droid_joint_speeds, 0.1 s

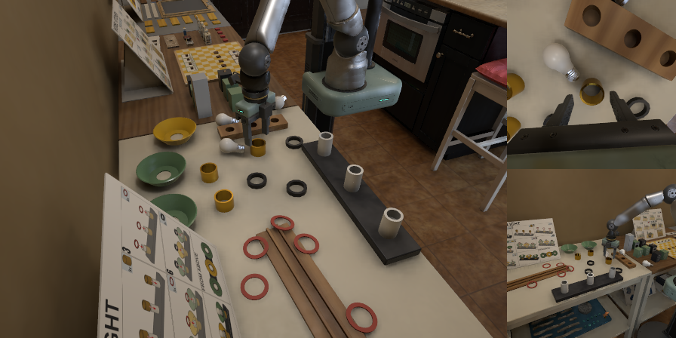R joints 76 31 23 104 -16 49 -76, 306 -432 880, 0 0 -100, -50 87 0, 62. Torso joints 455. Base. Camera 1051 -658 1424, -73 21 -65, 30 95 -3

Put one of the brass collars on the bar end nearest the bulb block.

[-0.04, 0.13, -0.06, 0.02, -0.06, -0.15, 0.03, 0.44, 0.000, 0.000, 0.000, 0.00]
